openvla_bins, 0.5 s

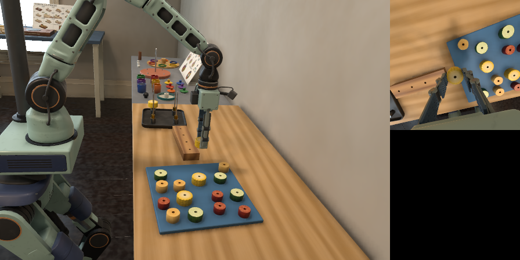R 25 30 1060, -8 91 42, 17 42 -89, 43. Base. Camera 578, 9 -90 -42

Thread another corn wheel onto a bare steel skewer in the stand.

109 60 190 128 128 128 66 128 128 128
